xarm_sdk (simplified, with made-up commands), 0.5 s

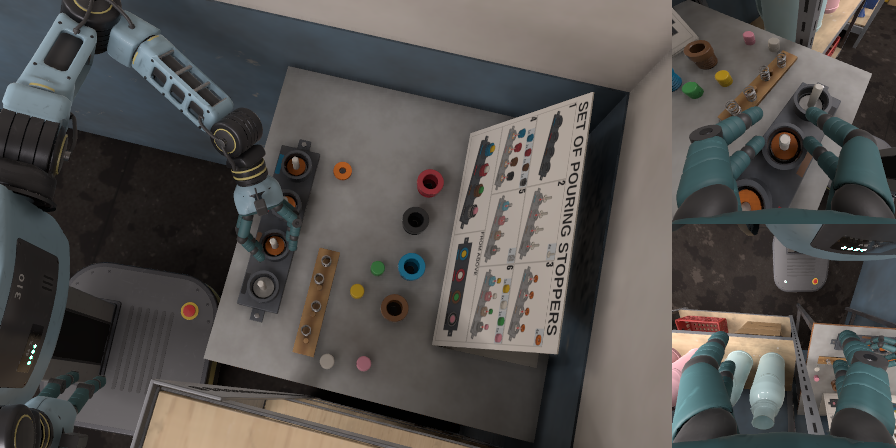R 234 -133 348, 0 0 -100, 0 100 0, 112, tips 19 -66 131, 19 66 131, -19 66 131, -19 -66 131. L 412 209 63, 36 -68 -64, -88 -47 0, 44, tips 19 30 131, 19 -30 131, -19 -30 131, -19 30 131. Base. Camera 573 -37 1295, -5 24 -97, 99 16 -1
right.set_servo_cartesian([234.0, -133.5, 347.6, -179.9, -0.1, 179.9])
right.set_gripper_position(850)
right.move_thumb(18.6, -65.9, 131.1)
right.move_index(18.6, 65.8, 131.2)
right.move_middle(-18.6, 65.8, 131.2)
right.move_ring(-18.6, -65.7, 131.2)
left.set_servo_cartesian([412.0, 209.3, 62.7, -179.9, -50.0, -62.3])
left.set_gripper_position(332)
left.move_thumb(18.6, 30.1, 131.1)
left.move_index(18.6, -29.7, 131.0)
left.move_middle(-18.6, -30.1, 130.9)
left.move_ring(-18.6, 30.1, 130.7)
base.move(0.0, 0.0, 0.0)

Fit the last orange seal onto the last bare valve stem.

right.set_servo_cartesian([234.2, -133.5, 347.6, -179.9, -0.2, 179.9])
right.move_thumb(18.6, -65.8, 131.2)
right.move_index(18.6, 65.7, 131.2)
right.move_middle(-18.6, 65.7, 131.2)
left.set_servo_cartesian([415.0, 214.5, 96.9, -180.0, -50.0, -60.2])
left.set_gripper_position(351)
left.move_thumb(18.6, 30.7, 131.0)
left.move_index(18.6, -31.5, 131.1)
left.move_middle(-18.6, -30.7, 130.9)
left.move_ring(-18.6, 30.8, 130.8)
